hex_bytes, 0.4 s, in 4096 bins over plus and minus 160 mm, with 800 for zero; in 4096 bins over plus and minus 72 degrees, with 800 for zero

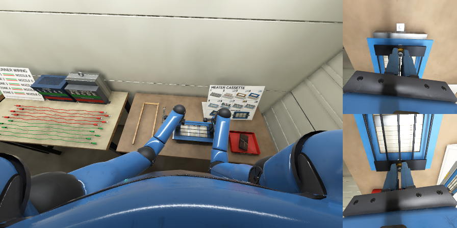R 310 797 360, 0 100 0, -6 0 100, 12. L 49 795 383, 0 100 0, 24 0 97, 12. Base. Camera 893, 0 85 53, 100 0 0

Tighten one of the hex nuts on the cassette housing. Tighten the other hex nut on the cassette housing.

80280A8048027FFD95EF28048058027F47FFD95EF5800800800
